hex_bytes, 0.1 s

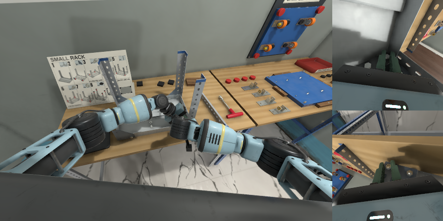R 127 550 360, 36 77 52, -84 51 -17, 18. L 116 549 394, 73 68 -9, 68 -72 14, 12. Base. Head 5 49. Camera 574, 0 75 66, 100 0 0

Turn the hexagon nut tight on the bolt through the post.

8007FB80872F807862D60800800800800800800FFF800800800800800
